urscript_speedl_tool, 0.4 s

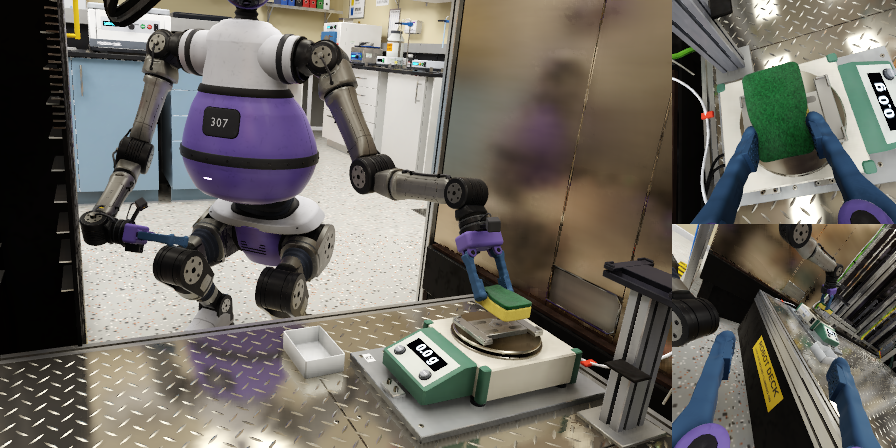R -368 472 1317, 99 7 -7, -5 -35 -94, 100. L 342 424 1009, 24 80 -55, -91 0 -41, 49. Camera 598, 2 29 96, 100 -7 0

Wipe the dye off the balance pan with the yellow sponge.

speedl(in_tool([0.000, 0.000, 0.000, 0.00, 0.00, 0.00]), a=5) # right
rq_move(0) # right
speedl(in_tool([-0.049, 0.025, 0.067, 0.00, -0.01, 0.00]), a=5) # left
rq_move(135) # left
